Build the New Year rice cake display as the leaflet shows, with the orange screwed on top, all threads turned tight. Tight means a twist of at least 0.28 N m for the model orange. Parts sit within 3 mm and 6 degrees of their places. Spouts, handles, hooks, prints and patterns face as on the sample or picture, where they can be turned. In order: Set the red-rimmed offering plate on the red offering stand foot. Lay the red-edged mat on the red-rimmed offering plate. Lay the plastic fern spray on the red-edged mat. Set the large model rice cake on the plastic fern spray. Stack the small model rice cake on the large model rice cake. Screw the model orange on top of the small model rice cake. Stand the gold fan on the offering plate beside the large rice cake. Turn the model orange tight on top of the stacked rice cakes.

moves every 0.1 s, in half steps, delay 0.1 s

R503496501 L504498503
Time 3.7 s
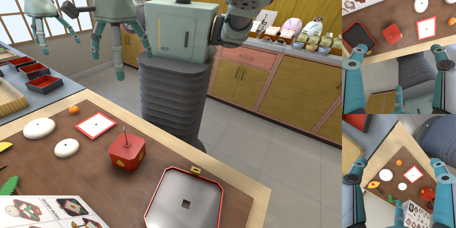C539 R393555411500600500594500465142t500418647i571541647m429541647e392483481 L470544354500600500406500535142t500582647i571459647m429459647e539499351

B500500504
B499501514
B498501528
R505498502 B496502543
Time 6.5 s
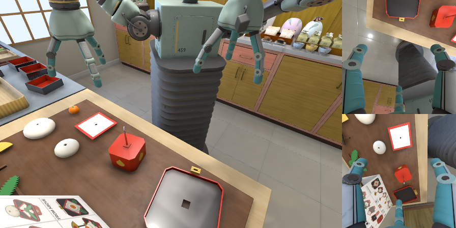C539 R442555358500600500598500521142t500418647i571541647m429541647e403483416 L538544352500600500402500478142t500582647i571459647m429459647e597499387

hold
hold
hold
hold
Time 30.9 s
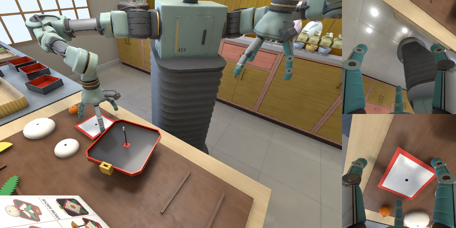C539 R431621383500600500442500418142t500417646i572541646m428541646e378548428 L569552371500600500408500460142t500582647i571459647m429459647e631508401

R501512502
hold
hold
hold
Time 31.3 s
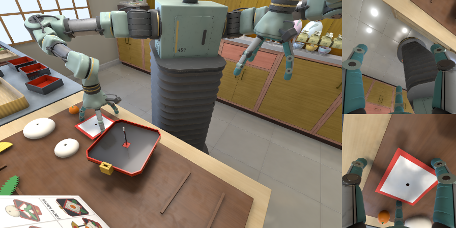C539 R431624383500600500442500418142t500417646i572541646m428541646e379547427 L569552371500600500408500460142t500582647i571459647m429459647e631508401

Rt500503501i496498501m503498501
Rt500511501i490494501m510494501
Rt500511500i489494500m511494500
Rt500510500i493496500m507496500
Rt500507500i504503500m496503500
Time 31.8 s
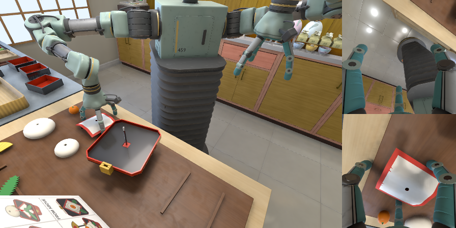C539 R431624383500600500442500418128t500428647i562535647m437536647e379547427 L569552371500600500408500460142t500582647i571459647m429459647e631508401

Rt500506500
Rt500505500
Rt500506500
Rt500507500
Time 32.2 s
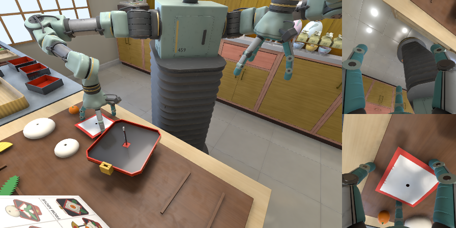C539 R431624383500600500442500418133t500435647i568539647m431539647e379547427 L569552371500600500408500460142t500582647i571459647m429459647e631508401

hold
R501496502t500497501i495497502m505497502
Rt500502501i488493504m513493504
Rt500508501i481489504m520489504
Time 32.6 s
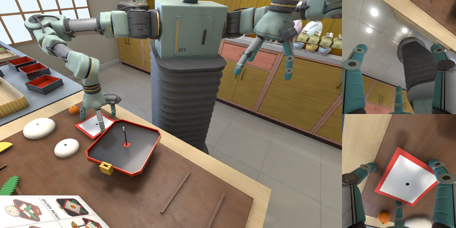C539 R431624383500600500442500418130t500436647i567538647m432539647e379547427 L569552371500600500408500460142t500582647i571459647m429459647e631508401

Rt500510501i481490504m520490504
Ri481493504
Ri481497503m519495503
Ri480498503
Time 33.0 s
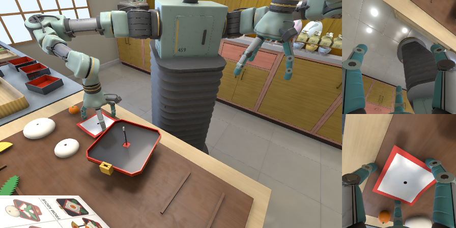C539 R431624384500600500442500418123t500438648i566532648m434533648e379547427 L569552371500600500408500460142t500582647i571459647m429459647e631508401

Rm519497503
hold
Ri480499503
hold
Rm520497504
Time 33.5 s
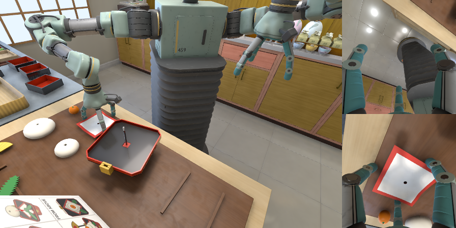C539 R431624384500600500442500418123t500439648i566532648m435533648e379547427 L569552371500600500408500460142t500582647i571459647m429459647e631508401

Ri479499503
Rt500507500
hold
Ri479498503m521498503
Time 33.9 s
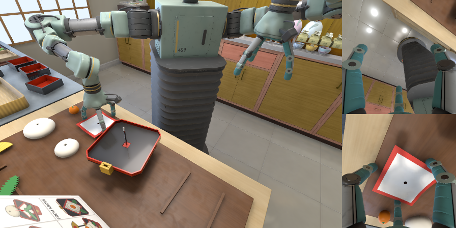C539 R431624384500600500442500418123t500439648i565533648m434533648e379547427 L569552371500600500408500460142t500582647i571459647m429459647e631508401

Rt500506500
hold
Rm522498503
hold
hold
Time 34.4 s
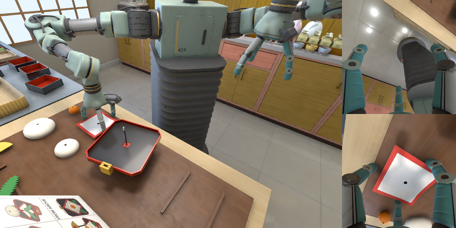C539 R431624384500600500442500418123t500439648i566533648m434533648e379547427 L569552371500600500408500460142t500582647i571459647m429459647e631508401

Rm521499503
Rt500505500i479498503
hold
Ri478498503
Rm522499503
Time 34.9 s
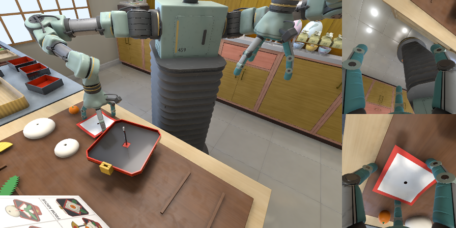C539 R431624384500600500442500419123t500439648i566533648m435533648e379547427 L569552371500600500408500460142t500582647i571459647m429459647e631508401

Ri478499503
Rm521499503
Rm521499503
hold
